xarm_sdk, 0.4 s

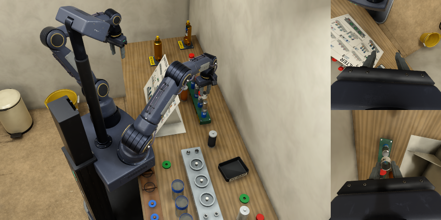R 580 -69 209, 0 1 -100, -98 18 1, 31. L 264 302 394, 0 0 -100, -35 94 0, 56. Base. Camera -315 -980 1416, 39 56 -73, 81 -58 -2
right.set_servo_cartesian([580.1, -69.0, 208.8, 179.7, 0.3, -100.4])
right.set_gripper_position(242)
left.set_servo_cartesian([264.0, 302.0, 393.6, -179.8, -0.1, -159.4])
left.set_gripper_position(432)
base.move(0.0, 0.0, 0.0)

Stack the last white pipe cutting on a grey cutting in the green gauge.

right.set_servo_cartesian([576.4, -82.4, 197.3, 180.2, -0.2, -99.9])
right.set_gripper_position(2)
left.set_servo_cartesian([264.1, 301.9, 393.6, -179.8, -0.1, -159.4])
